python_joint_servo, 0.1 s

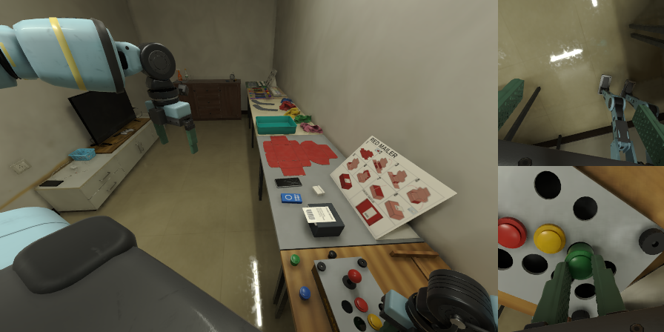R joints 100 51 -114 119 -99 68 83, 345 -227 91, -12 4 -99, -24 -97 -1, 22. L joints -7 125 25 99 122 -84 22, 420 425 411, 0 0 -100, 0 -100 0, 110. Torso joints 491. Base. Camera 126 40 650, 72 37 -59, 45 -89 0
right.servo_j([1.738, 0.887, -1.998, 2.075, -1.728, 1.181, 1.447])
right.gripper.move(0.022)
left.servo_j([-0.127, 2.187, 0.433, 1.736, 2.130, -1.472, 0.387])
left.gripper.move(0.110)
torso.move(0.491)
base.move(0.000, 0.000, 0.000)

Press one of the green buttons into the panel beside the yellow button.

right.servo_j([1.736, 0.881, -1.998, 2.068, -1.724, 1.186, 1.445])
right.gripper.move(0.012)
